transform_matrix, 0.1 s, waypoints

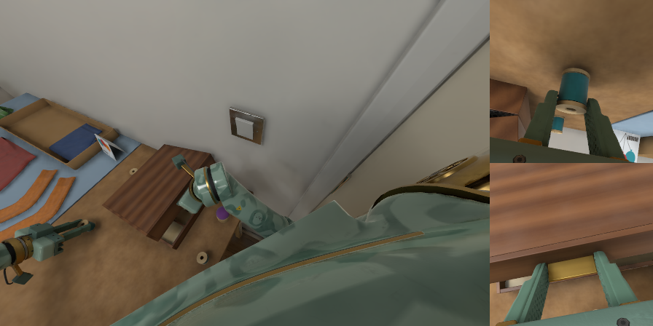R 375 24 154, 47 34 -81, 61 -79 2, 50. L 485 397 42, 44 -51 -74, 76 66 0, 31. Base. Camera 112 -32 619, 51 -25 -82, -45 -89 0
right matrix: 0.637 0.610 0.472 0.375 0.508 -0.792 0.338 0.024 0.580 0.024 -0.814 0.154; gripper: 0.050
left matrix: -0.482 0.756 0.444 0.485 0.558 0.655 -0.509 0.397 -0.676 0.002 -0.737 0.042; gripper: 0.031
base: 0.000 0.000 0.000

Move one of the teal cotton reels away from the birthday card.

right matrix: 0.637 0.606 0.477 0.375 0.505 -0.795 0.336 0.024 0.582 0.027 -0.812 0.154; gripper: 0.044
left matrix: -0.478 0.760 0.441 0.485 0.561 0.650 -0.512 0.397 -0.676 0.003 -0.737 0.039; gripper: 0.029
base: 0.000 0.000 -0.001
